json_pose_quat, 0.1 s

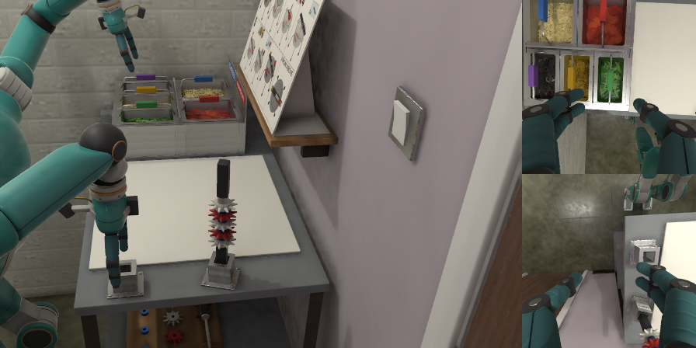R 364 -328 989, 0 0 -100, 0 100 0, 77, tips 0 -47 146, 12 46 147, -12 46 147. L 392 376 1117, 27 2 -96, 0 -100 -3, 69, tips 0 44 146, 12 -43 147, -12 -42 147. Base. Camera 438 -1108 1631, 19 84 -51, 98 -19 5
{"right": {"position": [0.364, -0.328, 0.989], "rotation": [0.002, 0.001, 1.000, 0.002], "gripper": 0.077, "thumb": [0.000, -0.047, 0.146], "index": [0.012, 0.046, 0.147], "middle": [-0.012, 0.046, 0.147]}, "left": {"position": [0.392, 0.376, 1.117], "rotation": [0.013, -0.991, 0.003, -0.135], "gripper": 0.069, "thumb": [0.000, 0.044, 0.146], "index": [0.012, -0.043, 0.147], "middle": [-0.012, -0.042, 0.147]}, "base": [0.000, 0.000, 0.000]}

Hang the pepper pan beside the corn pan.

{"right": {"thumb": [0.000, -0.048, 0.146]}, "left": {"position": [0.391, 0.376, 1.121], "rotation": [0.014, -0.991, 0.002, -0.131], "gripper": 0.070, "thumb": [0.000, 0.044, 0.145], "index": [0.012, -0.043, 0.146], "middle": [-0.012, -0.043, 0.146]}}
